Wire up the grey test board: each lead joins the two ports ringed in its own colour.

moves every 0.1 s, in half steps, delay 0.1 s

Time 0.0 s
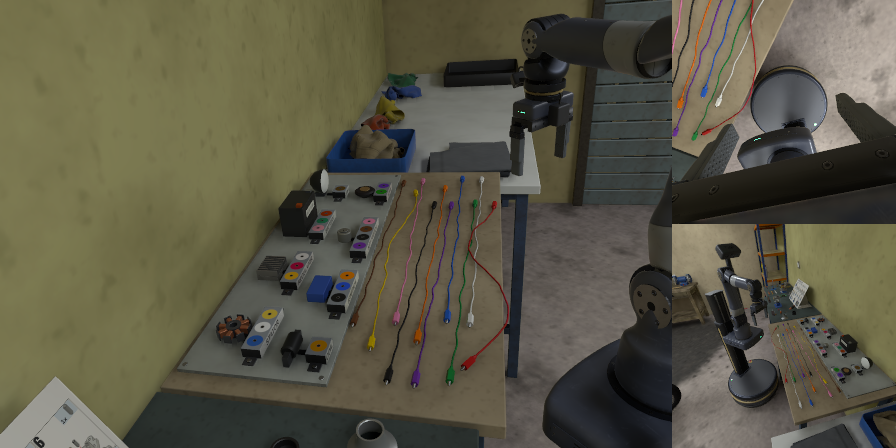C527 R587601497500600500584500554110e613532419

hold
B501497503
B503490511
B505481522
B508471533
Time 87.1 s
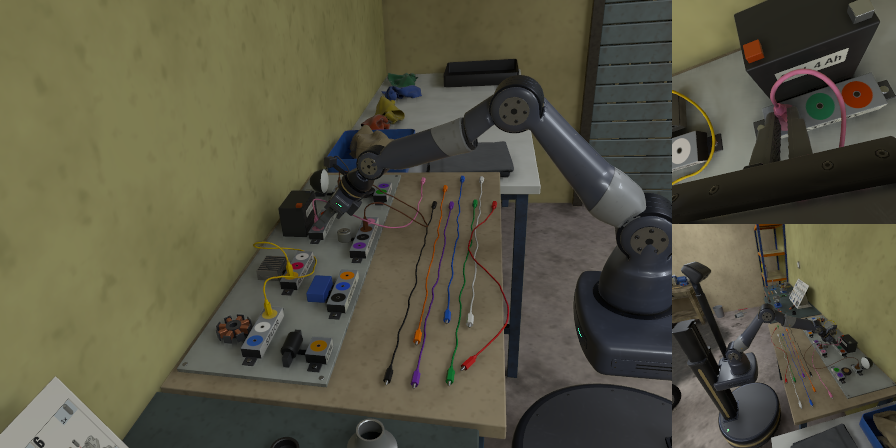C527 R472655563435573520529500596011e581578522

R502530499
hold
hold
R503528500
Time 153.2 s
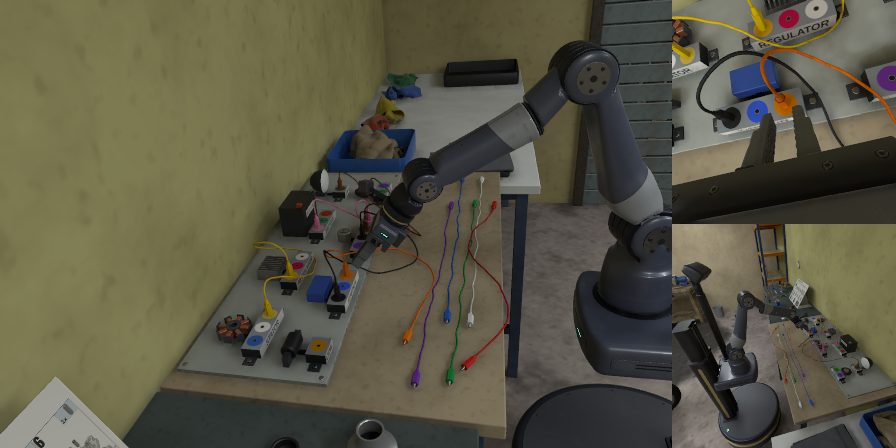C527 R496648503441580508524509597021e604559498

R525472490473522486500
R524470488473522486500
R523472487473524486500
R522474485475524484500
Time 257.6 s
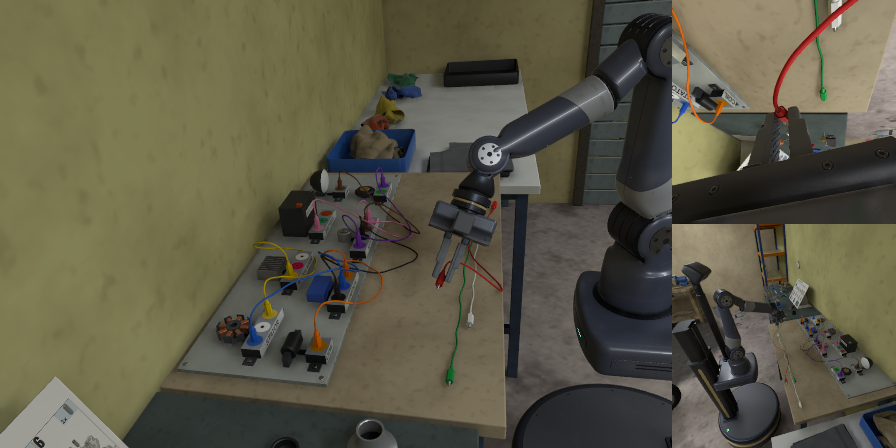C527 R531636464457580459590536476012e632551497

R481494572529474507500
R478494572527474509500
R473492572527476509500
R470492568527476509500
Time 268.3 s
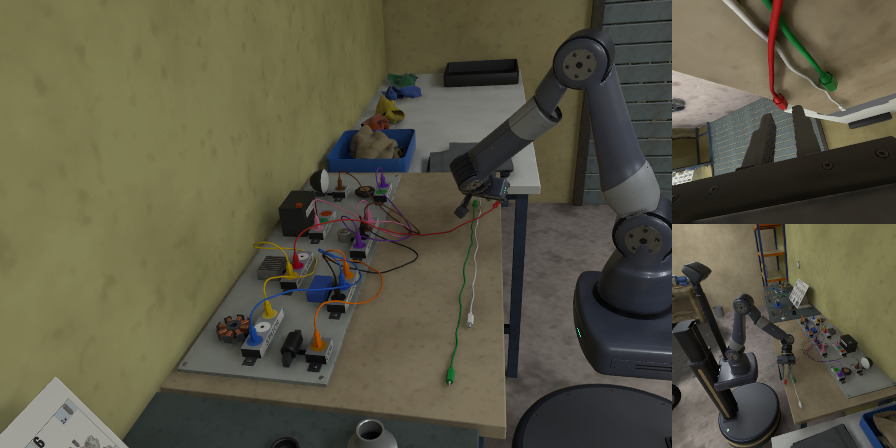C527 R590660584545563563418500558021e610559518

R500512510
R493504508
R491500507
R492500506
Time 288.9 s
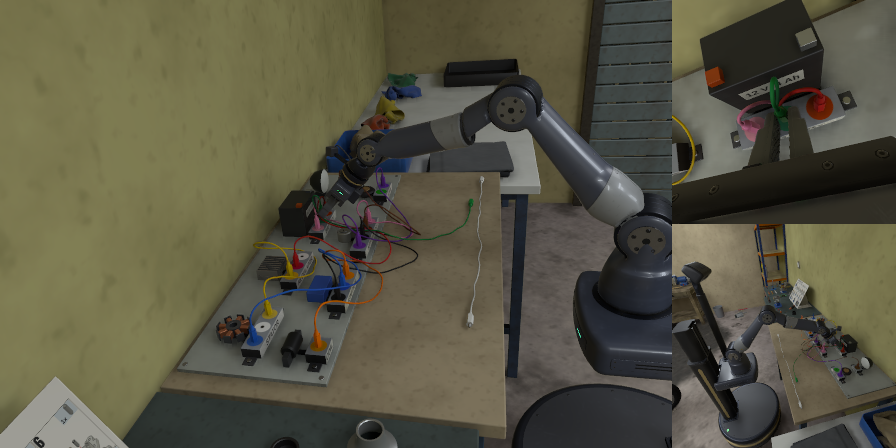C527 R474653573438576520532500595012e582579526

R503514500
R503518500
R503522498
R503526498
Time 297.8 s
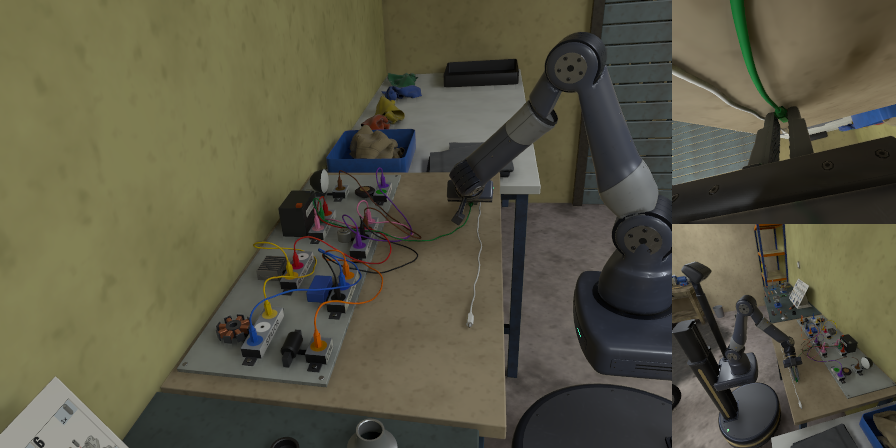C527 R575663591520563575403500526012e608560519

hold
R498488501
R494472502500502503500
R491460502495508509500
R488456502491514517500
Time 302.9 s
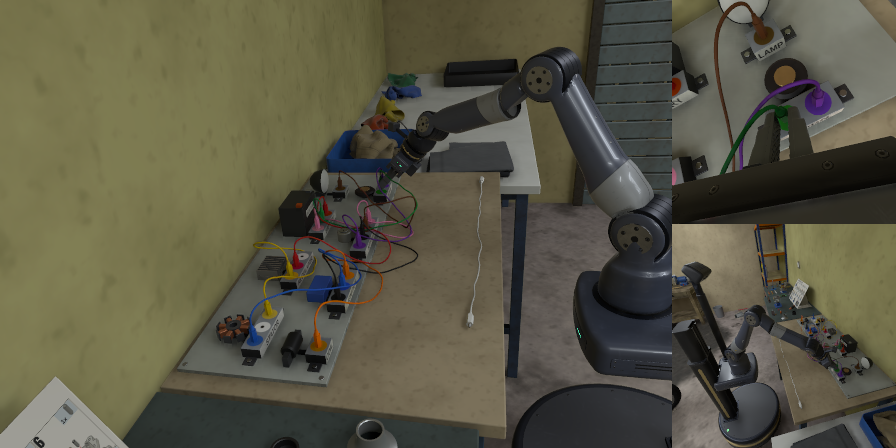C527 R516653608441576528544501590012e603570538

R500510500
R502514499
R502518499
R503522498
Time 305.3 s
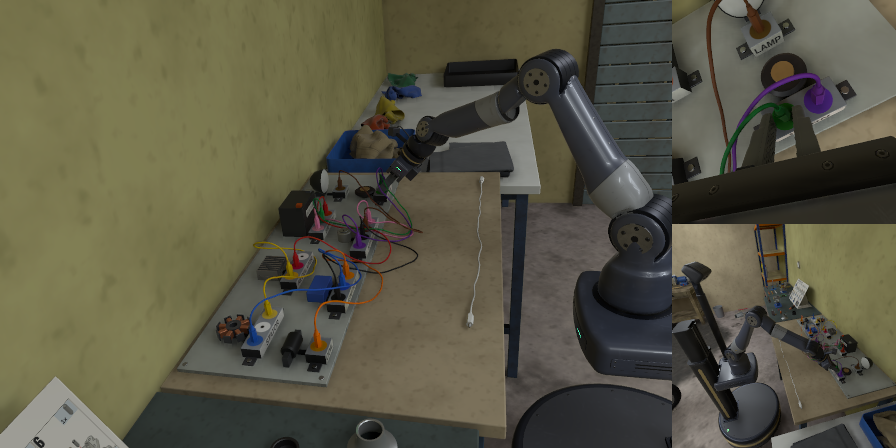C527 R516656608441576528544501590021e602571539

R513482494
R522470490500498497500
R528464487502494493500
R531464488506490488500
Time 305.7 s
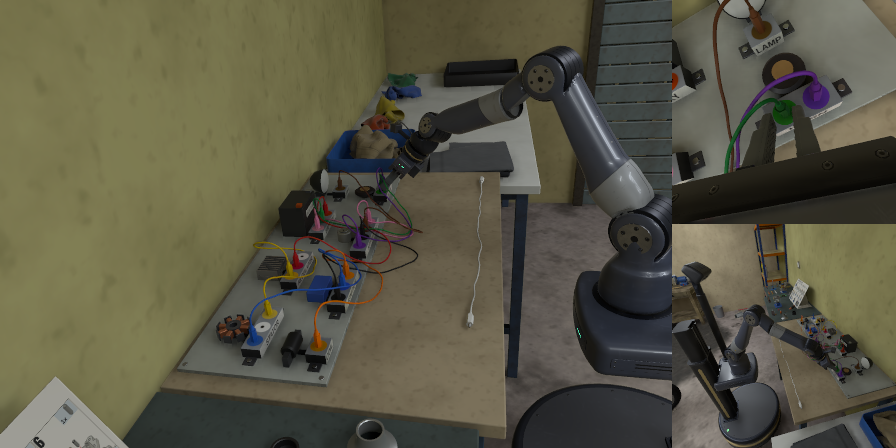C527 R519652607442577527543500590021e606567536

R532464489509484480500
R535464492511480476500
R538464493513478474500
R540466496512476473500
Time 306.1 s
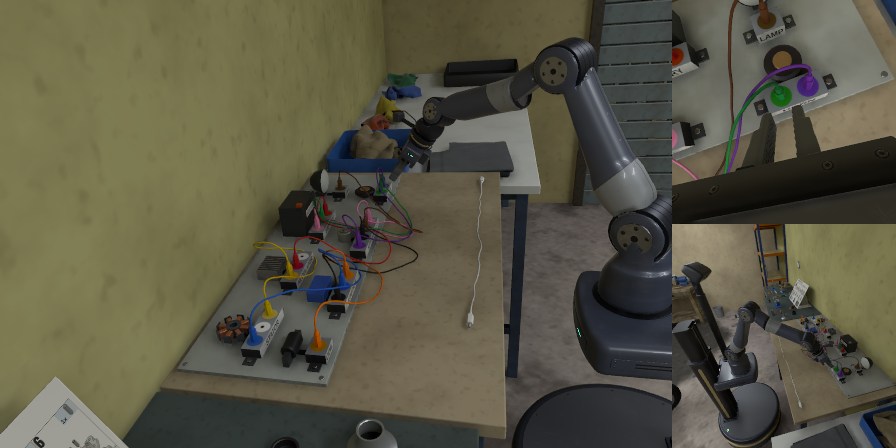C527 R526644605450583527530488595021e610563532

R542470497512476473500
R543474499513478472500
R544476501514478473500
R545478502512478473500
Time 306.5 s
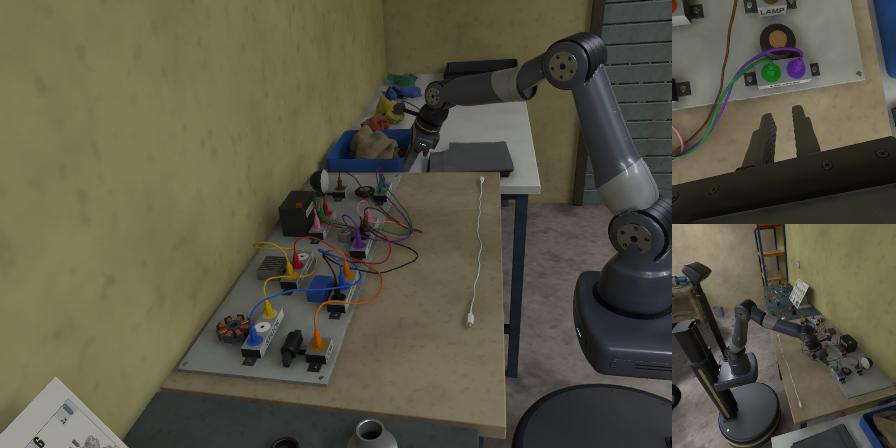C527 R535638604464589528509474596021e612561529

R548484505512478473500
R548488505512478473500
R547492504513478474500
R548494502512476473500
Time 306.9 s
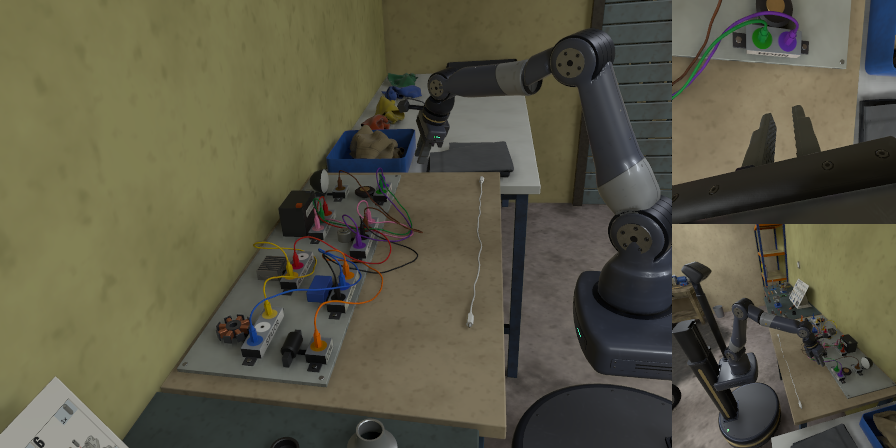C527 R545635606477592531487466593021e615560527

R548496502512478473500
R549498504513478472500
R547500504514478473500
R548502502513478474500
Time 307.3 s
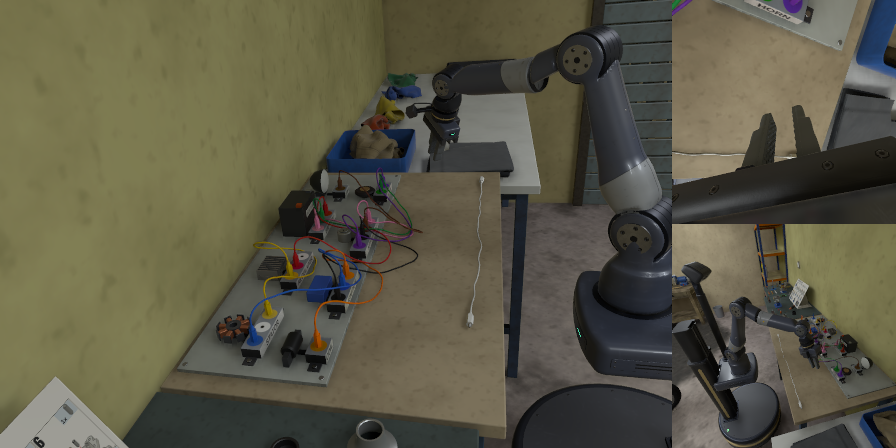C527 R556634607490592537464462585021e617558525

R548502502512478473500
R547504504512478473500
R545506505513476472500
R545508505514476473500
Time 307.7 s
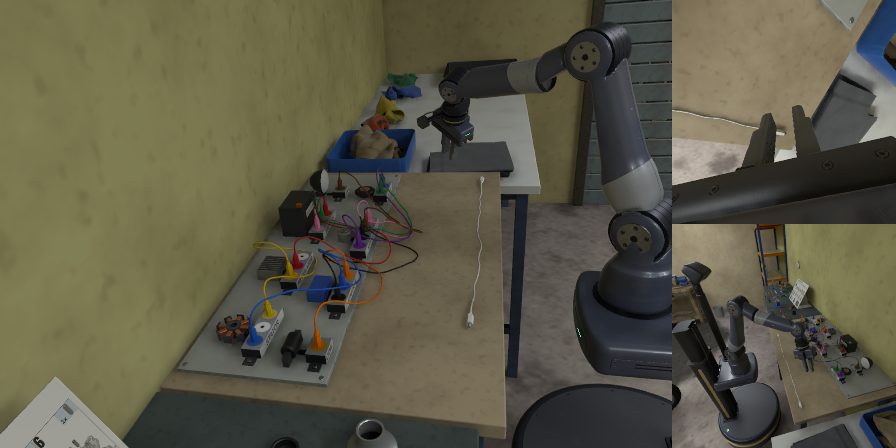C527 R566635607501590544443464574021e620557522

R545512505513478474500
R542514507513478474500
R540520509512478473500
R536524510512478473500
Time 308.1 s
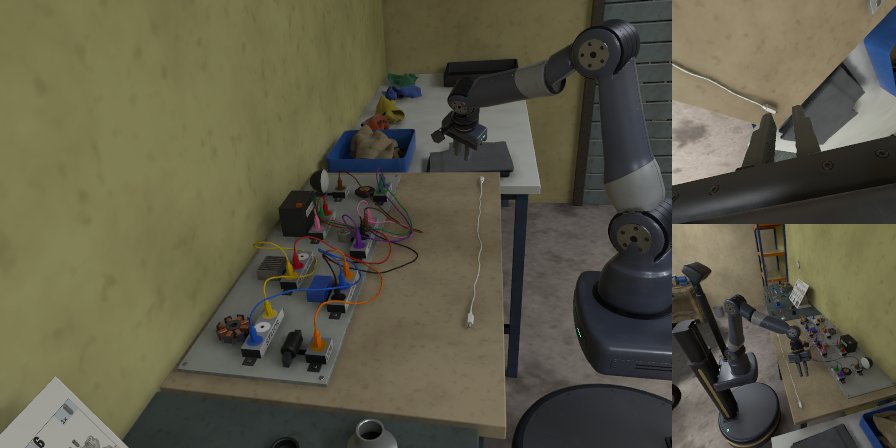C527 R575638609510583554424471559021e622556520

R533528509513478474500
R530532509513478474500
R527534512512478473500
R523536512513478472500
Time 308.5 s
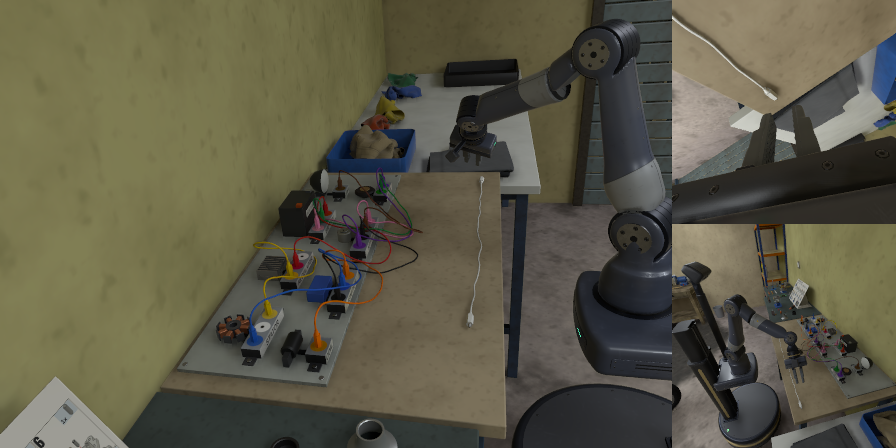C527 R582645611516575564411483543021e621556522

R523538512513478474500
R519536511511480478500
R517532509507486484500
R513524507504492489500
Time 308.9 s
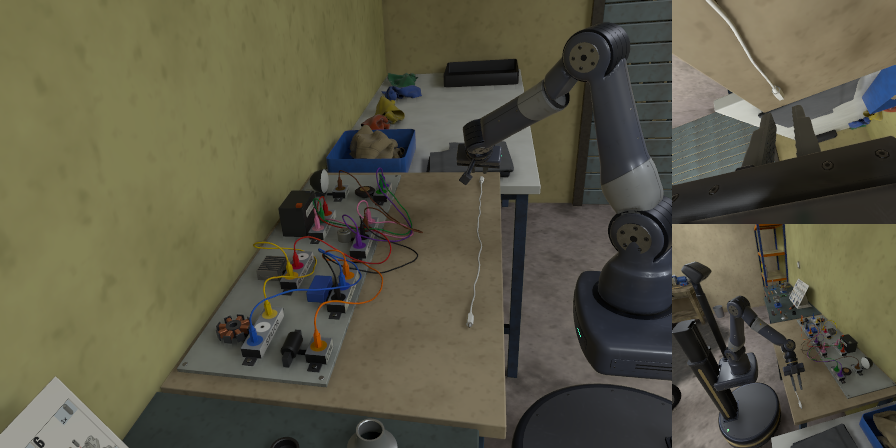C527 R586653614518566573404497527021e618558525

R508514504503496495500
hold
hold
hold
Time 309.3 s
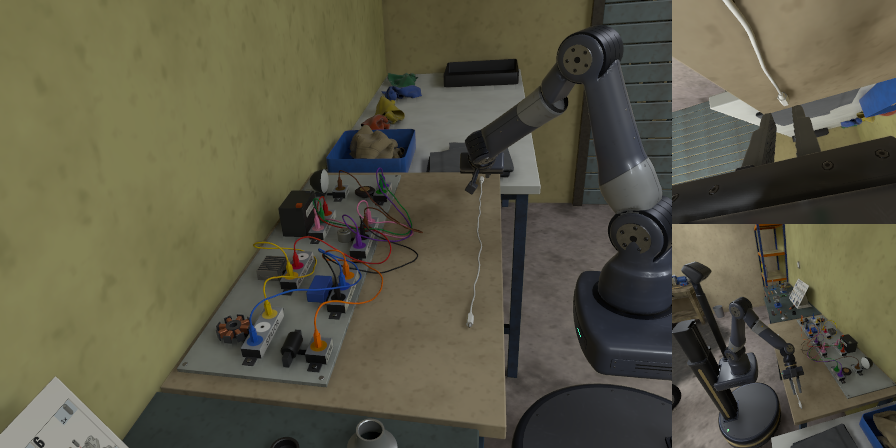C527 R588655615519564575403500524021e617559526

R503502510
R508506522500502500500
R508510529
R508512529500502500500
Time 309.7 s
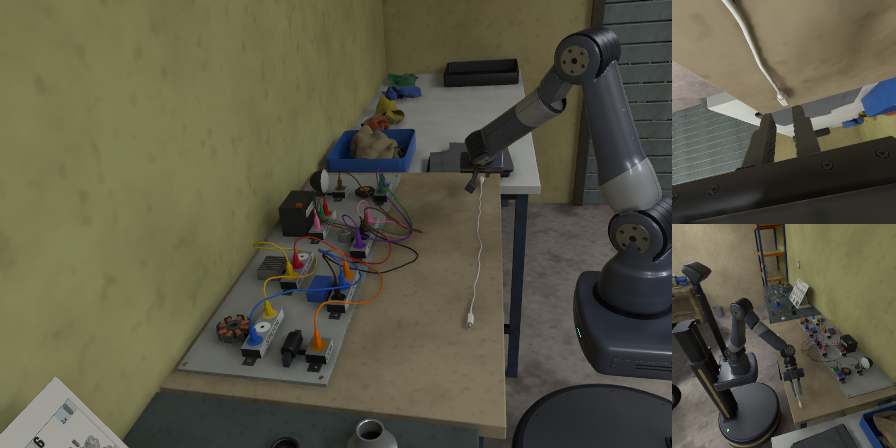C527 R588657619519564574403500525021e616560529

R509516531
R508520527499502498500
R507520518
R504520512
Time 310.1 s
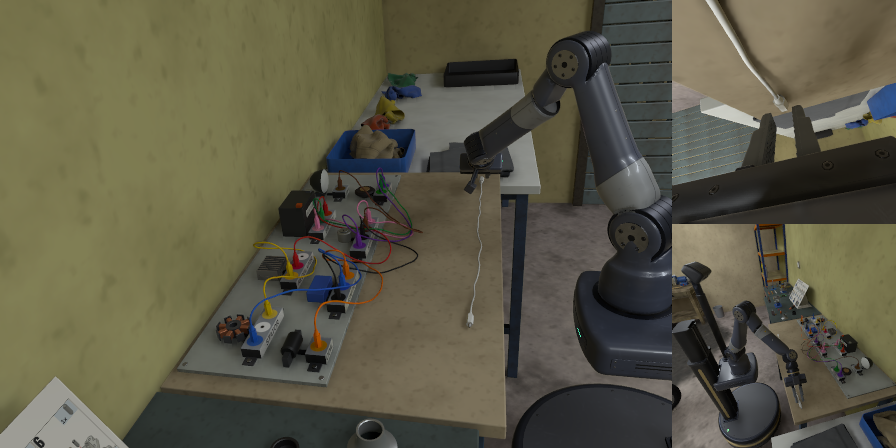C527 R590661625521564574404501527021e614563534

R502514506
hold
hold
R502500499501500502479
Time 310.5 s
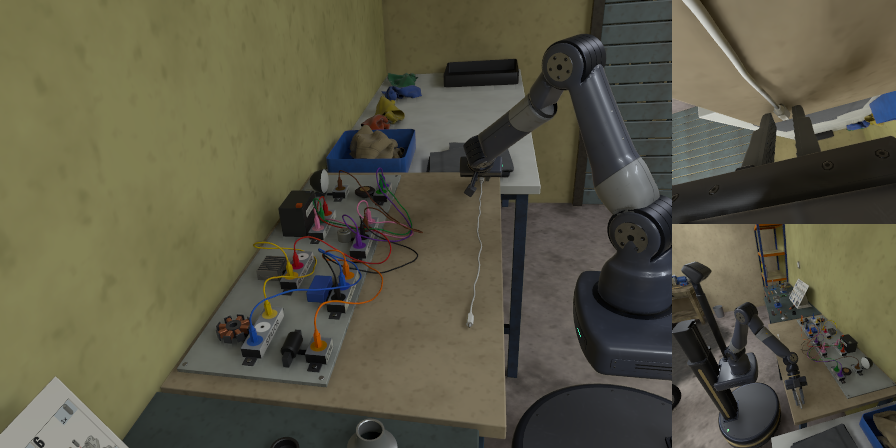C527 R590663626521564574404501527021e613564536

hold
hold
hold
hold
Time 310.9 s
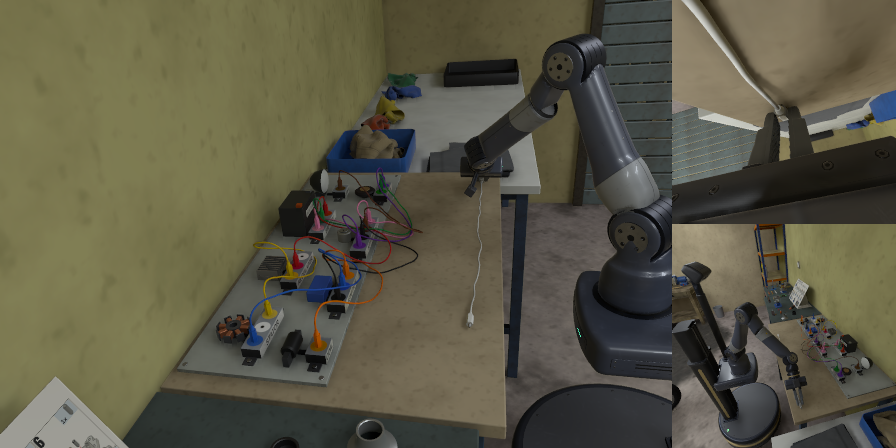C527 R590663626520564574404500527012e613564536

hold
R499482496498500501500
R495464491497502502500
R490440485495506507500
R484420477493512513500
R476412460489516519500
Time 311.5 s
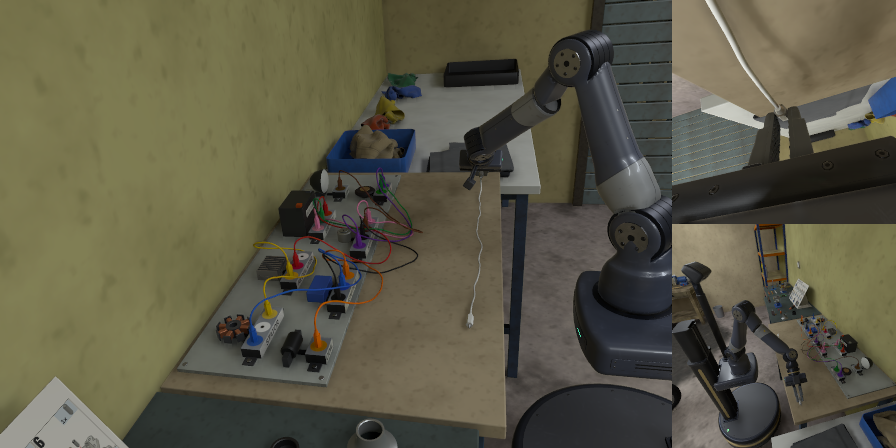C527 R589653623520567572405497530012e618559529

R468418444486518521500
R458440428485518522500
R450460415486520524500
R448480409486520524500
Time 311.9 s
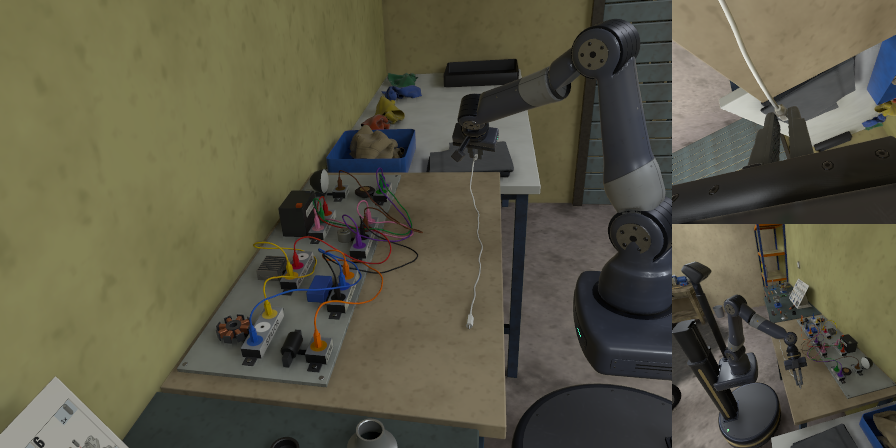C527 R581638610517577562411485543012e623555518

R446490407485518522500
R448494409486518521500
R446496407485520522500
R448496406485520522500
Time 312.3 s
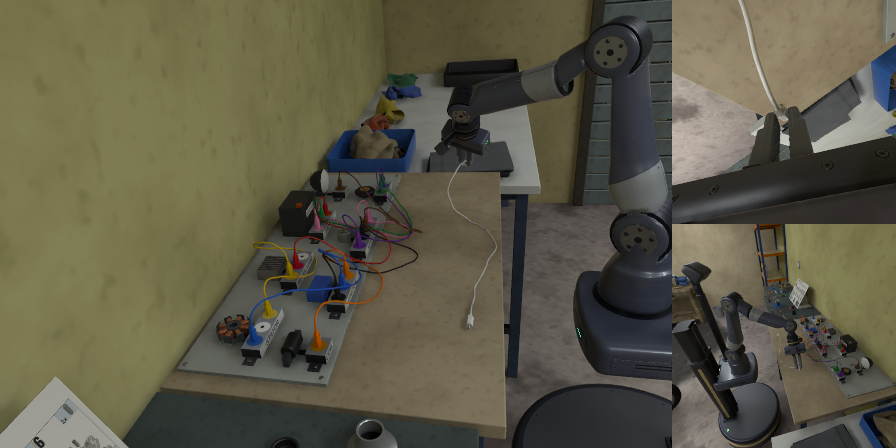C527 R569635589511585552421476557012e624553511

R450496409486518524500
R448494406486518524500
R448496409485518522500
R448496409485520522500
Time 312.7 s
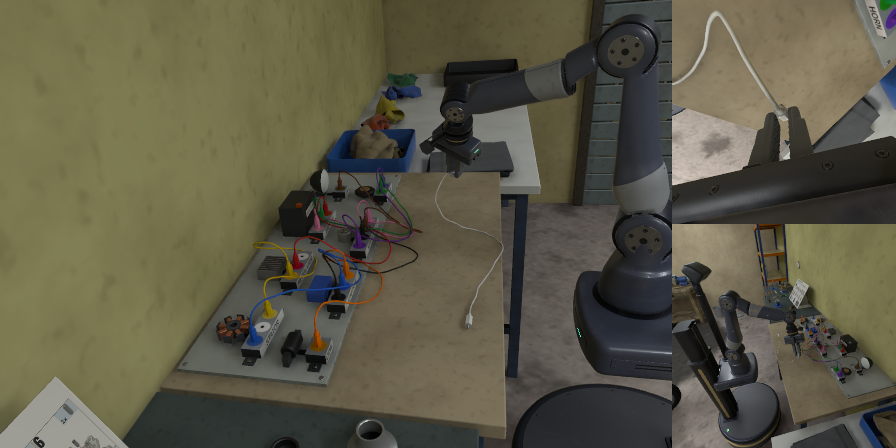C527 R558634569502591541434470569012e626552507

R449496408486520524500
R448496409486518524500
R446496410485518522500
R440496415485518522500
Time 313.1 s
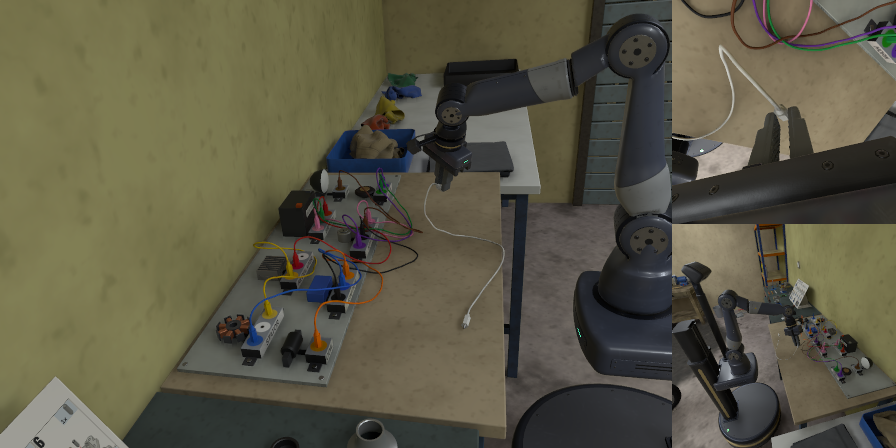C527 R548633551493594533448468580012e627552504

R433496420486518524500
R427498431486520524500
R418498440485520522500
R407498451485518522500
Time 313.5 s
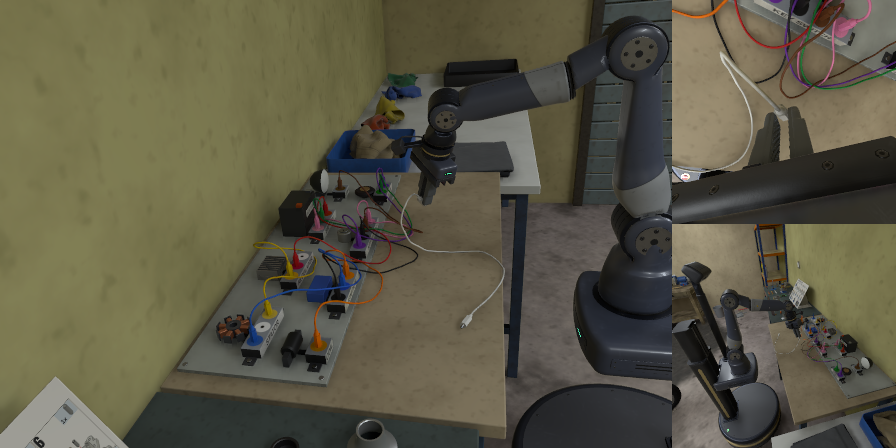C527 R531632532479595524468470590012e621553502

R403498465488518523500
R398498479486518524500
R396498488486518524500
R396498501486518524500
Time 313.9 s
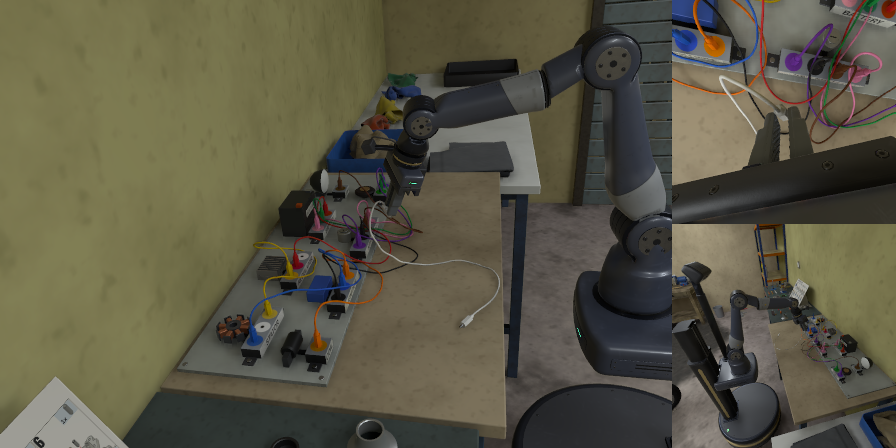C527 R510632525467593517486477596012e608557503

R397498508487518526500
R398500513487518526500
R394504515486518524500
R398516517488518523500
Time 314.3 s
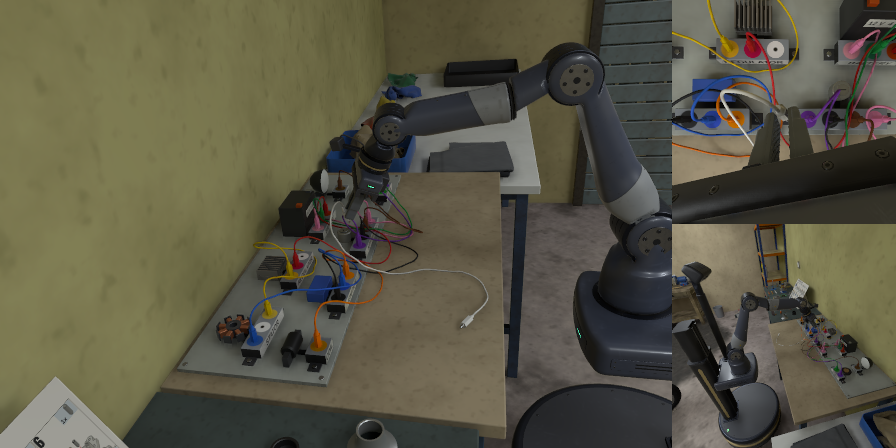C527 R487632525453587514502486599012e594565505

R407532515489518524500
R426550513488518523500
R446562513488516520500
R468554511494510515500
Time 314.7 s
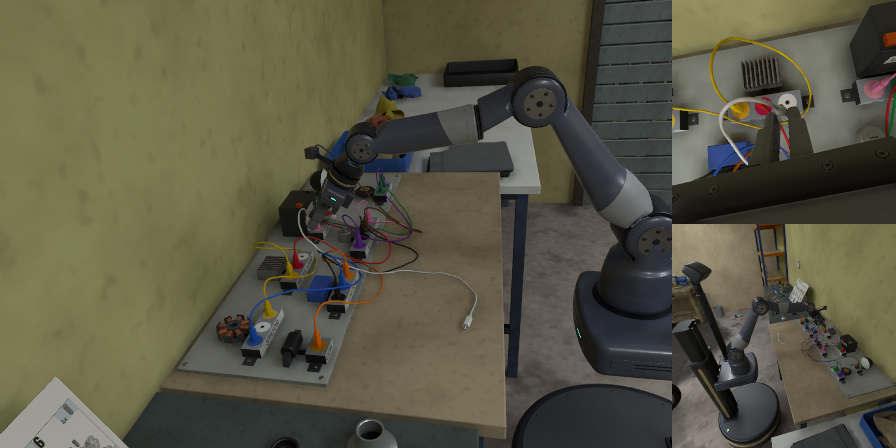C527 R468640528442580512517497599012e582574508

R485538507496506508500
R495518504
hold
hold
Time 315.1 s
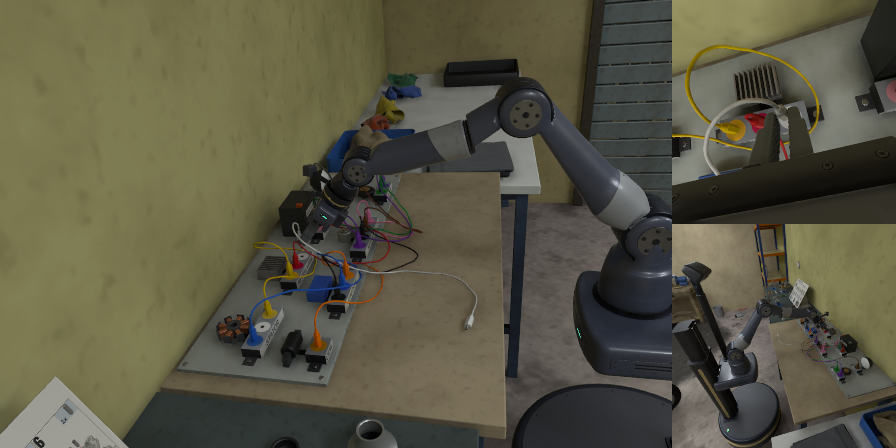C527 R464648529438577513521501598012e580576508

R504498502
R504500502
R501508502501498502500
R500516503
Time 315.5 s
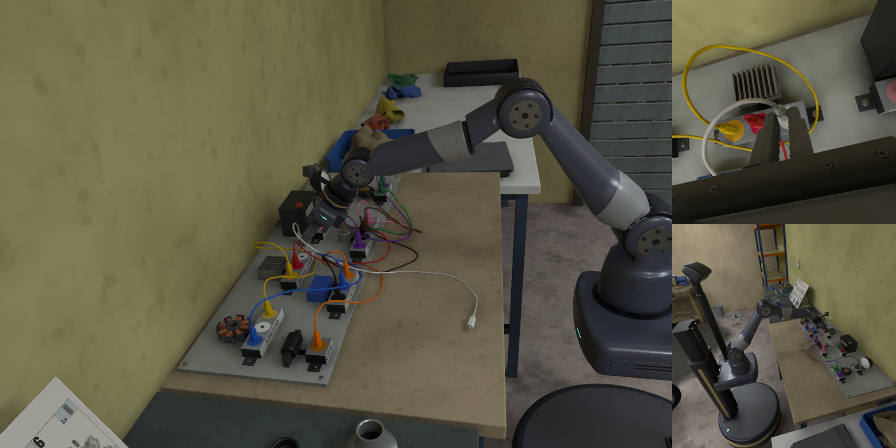C527 R464648529438577513521501598012e580576508

R500518503
R500514503
R501512502
R501510502
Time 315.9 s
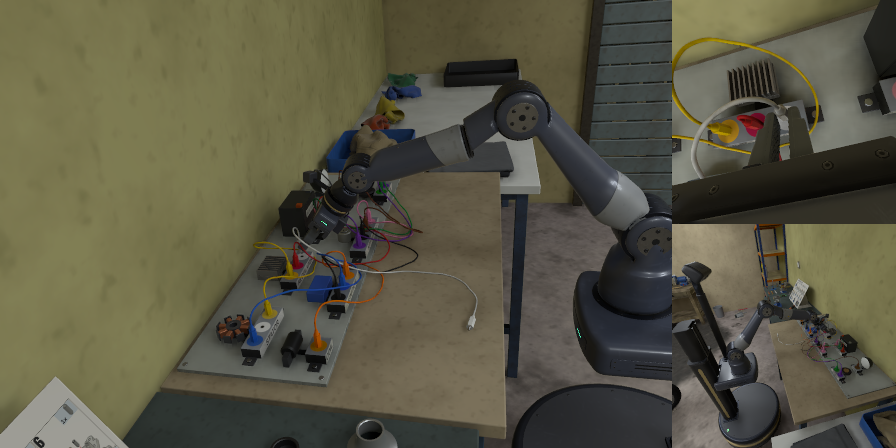C527 R464652529437577512520500598012e579577509

R501508502
R501506502
R503510500
R503516500
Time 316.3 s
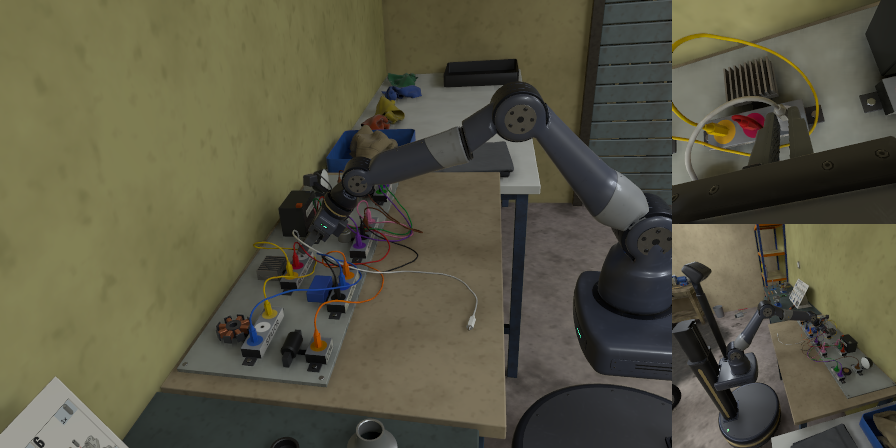C527 R464653530437577512520501598012e578578509

R503522500
R504522502
R506524501
R506524501
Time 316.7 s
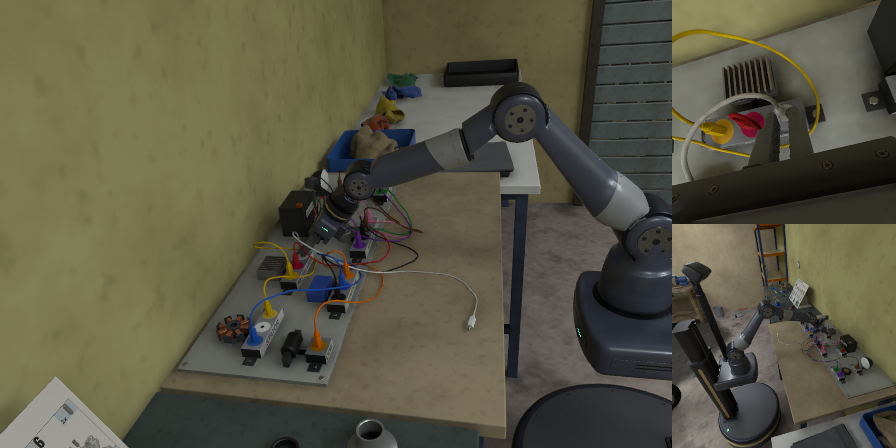C527 R464655529436576513520501598012e578578509

R504522502
R504522502499500496500
hold
hold
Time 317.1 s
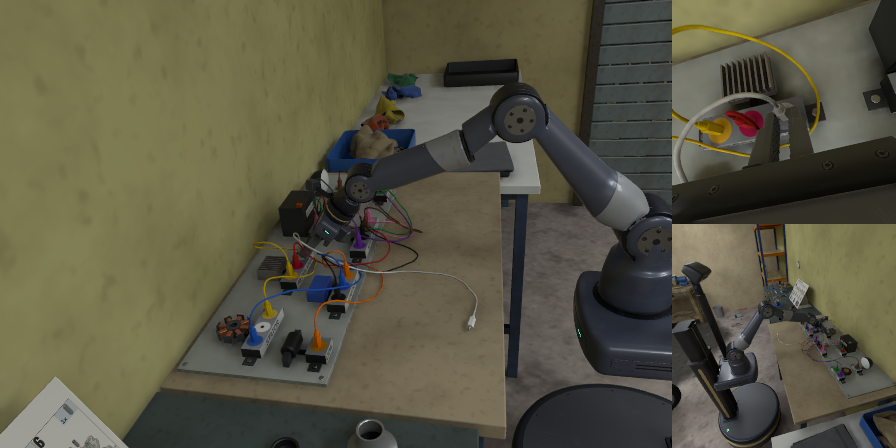C527 R464656529435575512520501598012e578578509

R504506502
R504498502
R504496502
hold
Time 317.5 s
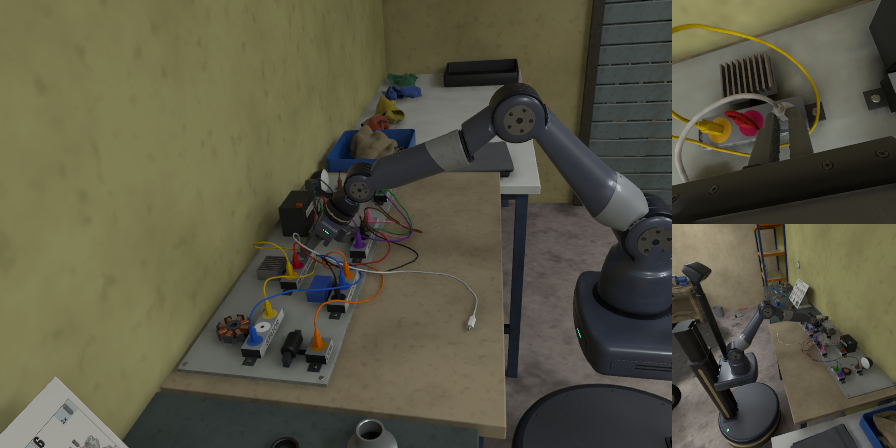C527 R464656529437576512520501598012e578578509

hold
R504494502500500500510
R504494502500500500509
hold
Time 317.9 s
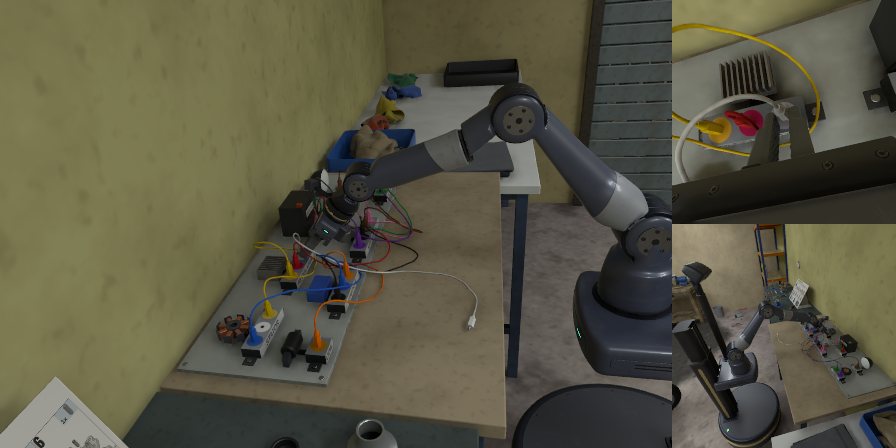C527 R464656530437577512520501598021e578578509

hold
R507492499
R516482497
R526468494497502500500
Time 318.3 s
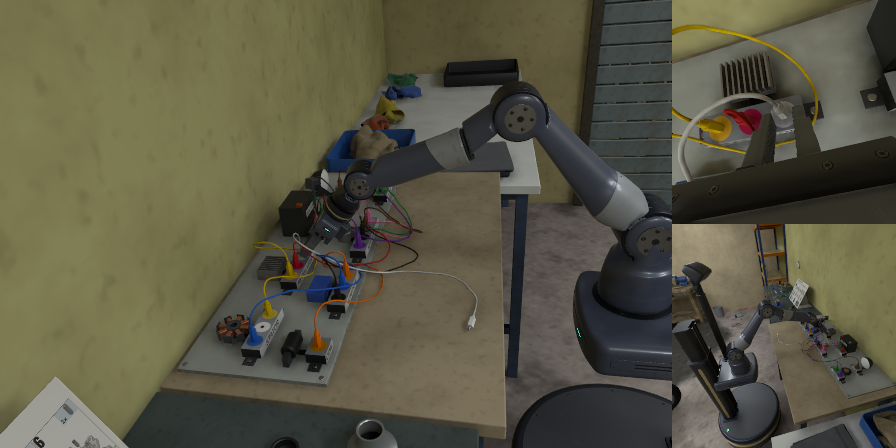C527 R465654529437577512520501598021e579576509

R537458491492506496500
R544450488487512493500
R549452484480518488500
R549456478476522486500
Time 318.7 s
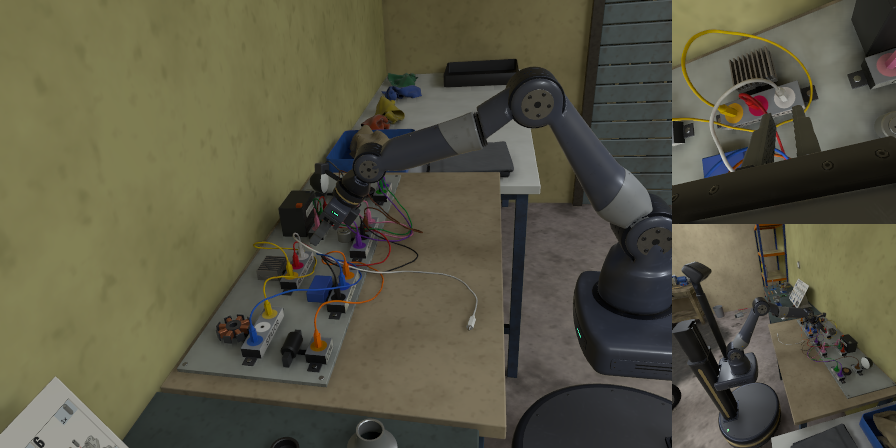C527 R474644527442581510528509595021e587570507

R550458476473522486500
R552464472473522486500
R553472470474522487500
R555478466474522487500
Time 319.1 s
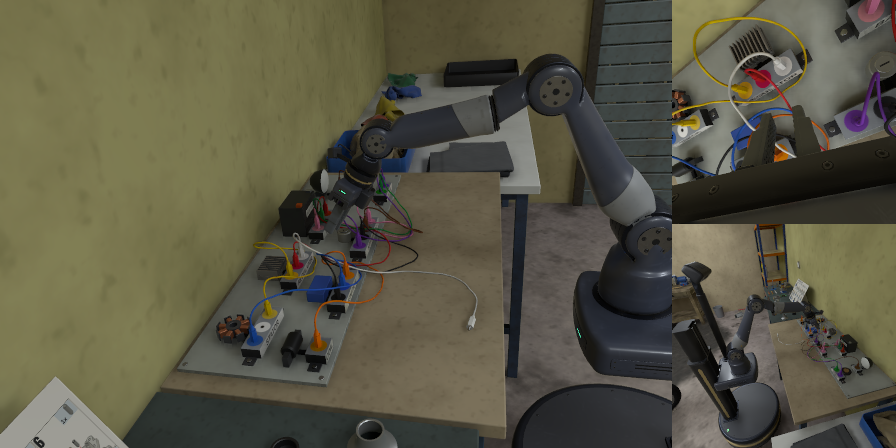C527 R485637521452588502546523586021e594565506

R555484466474522487500
R557488465473522486500
R557492465473522486500
R557496465473522486500
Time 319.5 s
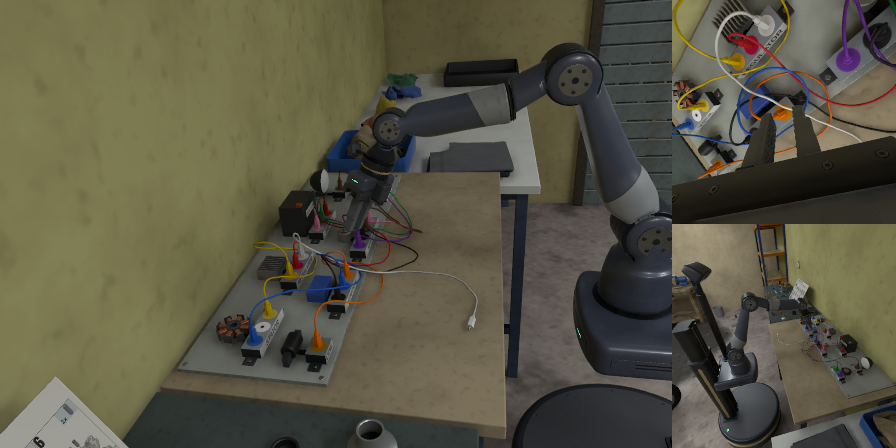C527 R497634513460591492562533571021e601560505

R557498465474522487500
R555500466474522487500
R555500466475522484500
R555500466475522484500
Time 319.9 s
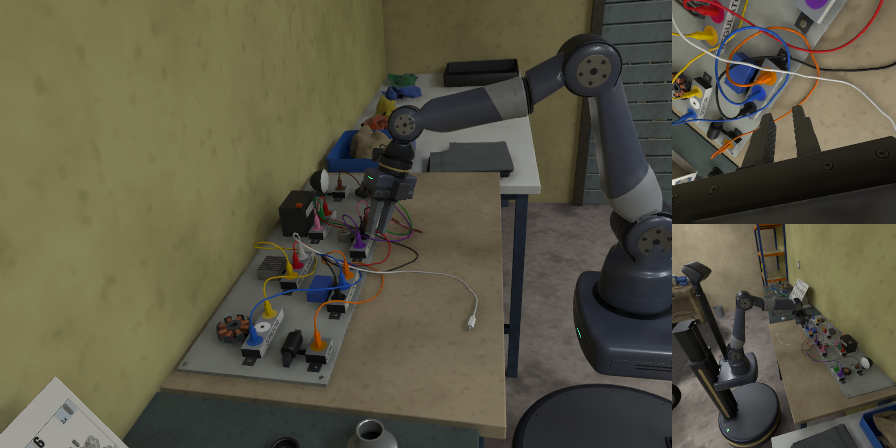C527 R509634505468593481576538552021e608557504

R557500465473522486500
R556500468474522487500
R556500468474524487500
R558500467473524486500
